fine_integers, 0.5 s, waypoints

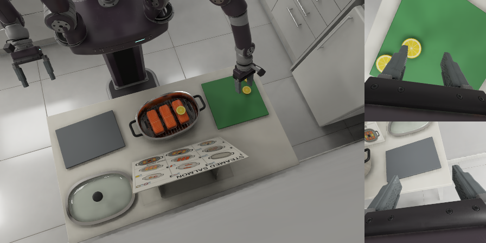R 211 -358 222, 80 0 -60, -4 -100 -5, 94. L 440 484 67, 40 10 -91, 26 -97 1, 62. Base. Camera 818 -42 1128, -28 16 -95, 35 94 6
21082,-35756,22172,-27855,832,-13985,9400,44004,48436,6702,-29994,-4007,-6429,6174,0,0,0

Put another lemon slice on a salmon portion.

21088,-35800,22152,-27781,848,-14023,9400,43860,51297,5615,-29872,-4190,-6514,6174,35,-80,7
